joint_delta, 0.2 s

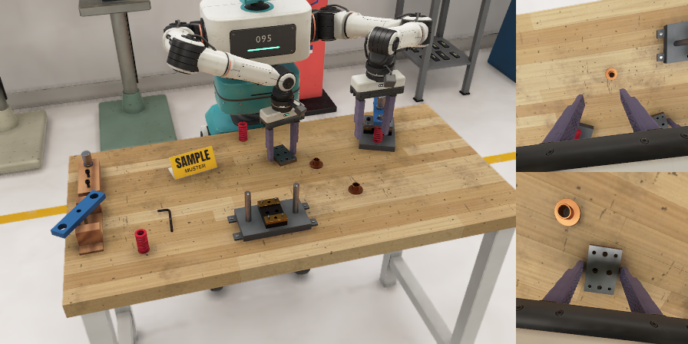R joints 107 6 -112 114 -82 65 -90, 304 17 13, 0 0 -100, 24 -97 0, 70. L joints 101 37 -83 84 -82 105 -131, 510 210 188, 0 0 -100, 2 -100 0, 68. Torso joints 370. Base. Camera 1651 -368 976, -78 18 -59, 23 97 -1

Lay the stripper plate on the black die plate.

R500500500500500500500478 B500500500
